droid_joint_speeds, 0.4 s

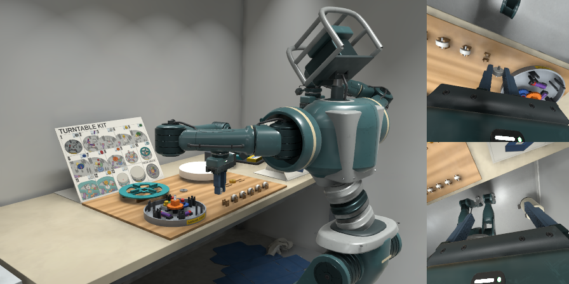R joints 123 73 -91 126 -63 109 -123, 307 -293 263, -1 1 -100, 0 -100 -1, 110. L joints 90 50 -95 125 -93 86 89, 362 166 78, 0 0 -100, -24 97 0, 22. Torso joints 385. Base. Camera -626 1130 531, 71 -67 -20, -68 -73 1

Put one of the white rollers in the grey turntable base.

[-0.01, 0.01, 0.00, 0.00, -0.01, 0.00, -0.01, 0.00, 0.03, 0.72, -0.05, 0.11, -0.02, -0.01, 0.20, 1.00, 0.002, 0.000, 0.000, 0.000]
